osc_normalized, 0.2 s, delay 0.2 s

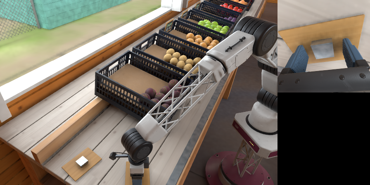R 974 292 23, 0 0 -100, -24 -97 0, 76. Camera 1093 799 824, -20 -79 -58, -97 24 0

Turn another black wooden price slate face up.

[0.000, 0.000, 0.000, 0.000, 0.000, 0.000, 0.23]
